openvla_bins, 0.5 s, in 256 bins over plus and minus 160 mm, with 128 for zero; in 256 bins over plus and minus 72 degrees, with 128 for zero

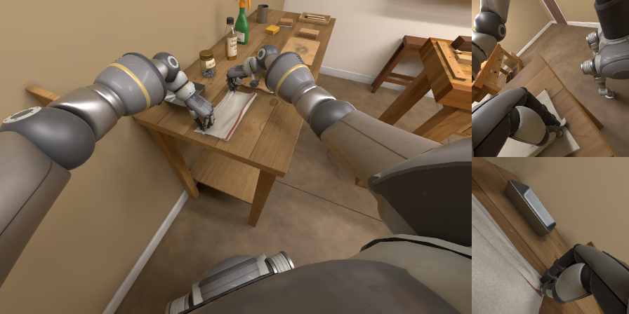R -11 -285 701, -12 35 93, -91 -41 4, 0, tips 13 35 104, 18 45 106, 3 43 105, -11 42 103, -24 43 93. L -109 -101 576, -4 55 83, -93 -33 18, 0, tips 15 -33 105, 17 -43 106, 3 -41 105, -11 -42 103, -24 -43 92. Camera 1296, 0 -57 -82

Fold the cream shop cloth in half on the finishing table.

128 128 128 128 127 128 90 128 116 128 127 139 127 128 136 128 129 137 127 130 137 127 128 128 128 128 128 128 90 128 140 129 128 116 128 128 119 127 129 120 127 130 121 126
